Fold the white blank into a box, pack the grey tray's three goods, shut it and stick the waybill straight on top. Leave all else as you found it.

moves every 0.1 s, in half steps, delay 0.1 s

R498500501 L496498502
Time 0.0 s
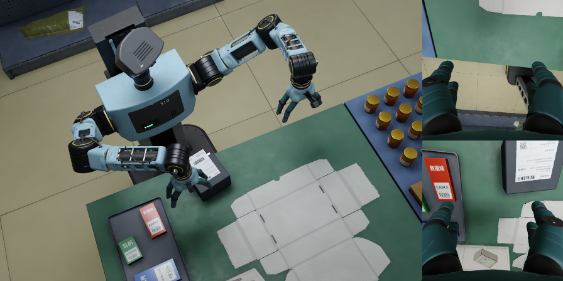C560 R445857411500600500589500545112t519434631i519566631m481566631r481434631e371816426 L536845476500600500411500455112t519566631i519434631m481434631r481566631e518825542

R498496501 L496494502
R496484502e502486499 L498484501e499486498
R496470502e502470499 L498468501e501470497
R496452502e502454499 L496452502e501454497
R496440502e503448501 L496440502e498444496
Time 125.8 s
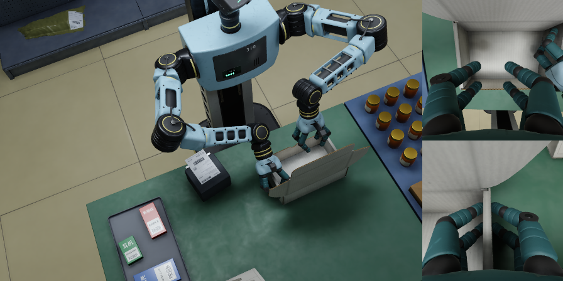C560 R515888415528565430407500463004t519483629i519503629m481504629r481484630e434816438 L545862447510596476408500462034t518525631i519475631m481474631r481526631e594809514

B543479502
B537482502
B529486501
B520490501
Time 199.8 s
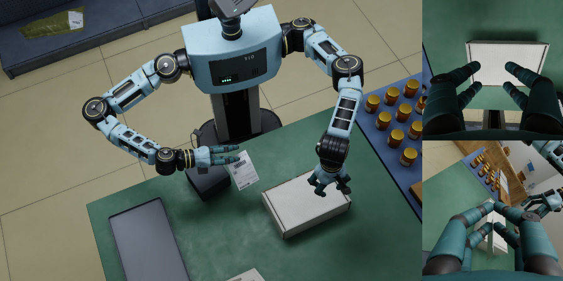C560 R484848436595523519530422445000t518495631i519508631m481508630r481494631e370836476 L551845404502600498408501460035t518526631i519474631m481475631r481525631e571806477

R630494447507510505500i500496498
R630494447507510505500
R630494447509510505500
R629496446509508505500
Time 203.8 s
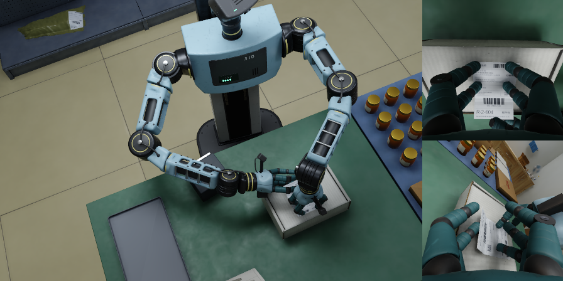C560 R528867420596527512528430435037t518473631i519527631m481525631r481472631e408847449 L537875402501600499408500460035t518526631i519474631m481475631r481525631e567820473

Ri500499500
Rt500501500r500500499
L501516502r500502501
Rr500501500
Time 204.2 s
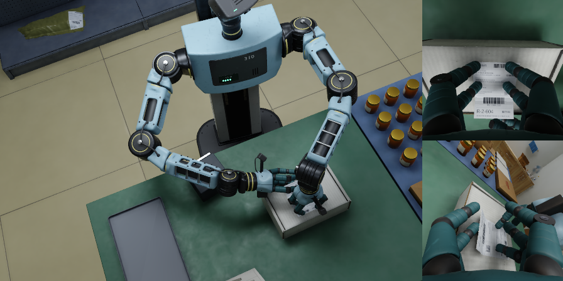C560 R528866420596527512528430435036t518474631i519526631m481525631r481471630e408847449 L537875402501600498408500460035t518526631i519475631m481475631r481525631e567820473

Rr500502501
R497498504
R495498504r500502501
R494498505r500502500
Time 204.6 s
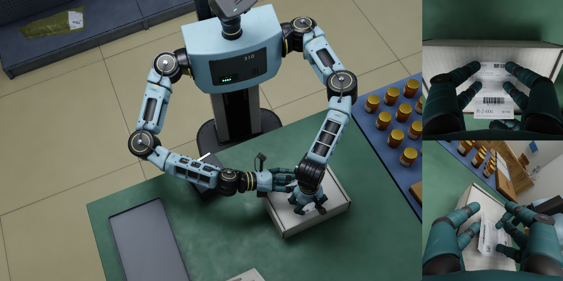C560 R528866420596527512528430435035t518474631i519526631m481525631r481473631e408847449 L537875402501600498408500460035t518526631i519475631m481475631r481525631e568820473

R490500507
R489502505 Lt501500501r500503501
R490502507 Lm500499500
R492500506
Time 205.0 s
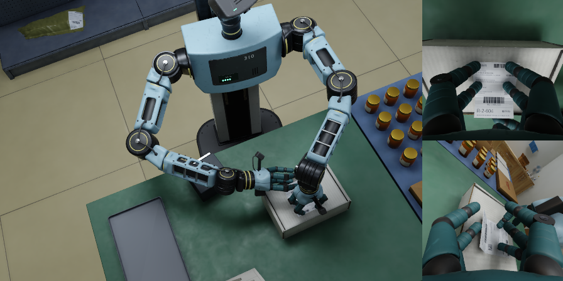C560 R527866421596527512528430434035t518474631i519526631m481525631r481474631e407847450 L537875402501600498408500460035t518526631i519475631m481475631r481525631e567820473

R491500504
R491500504
R489500505
R492502506
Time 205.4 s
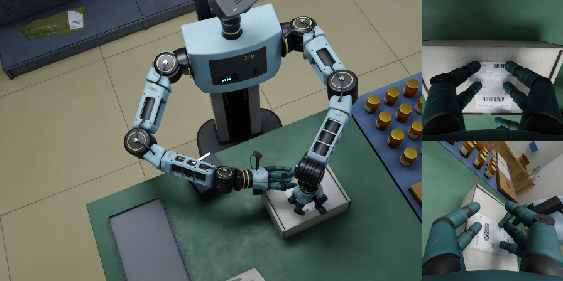C560 R525866422596527512528430434035t518474631i519526631m481525631r481474631e405847450 L537875402501600497408499460035t519525631i519474631m481475631r481525631e568820473

Lm500499501
hold
R500500500
Lt500501500
hold
Lr500504501
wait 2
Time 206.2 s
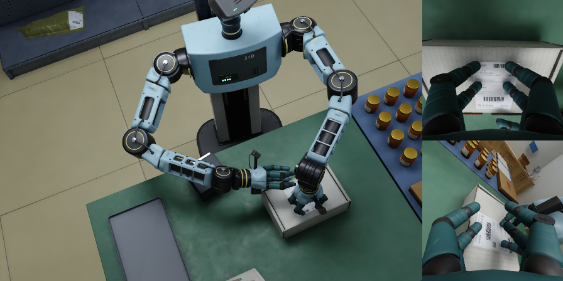C560 R524866423596527512528430434035t518474631i519526631m481525631r481474631e404847451 L537875402501600497408500460035t519525631i519475631m481475631r481525631e568820473

R501500497
hold
Li500500501
Lr500504500
R502502499
Lm500498501
R500500500
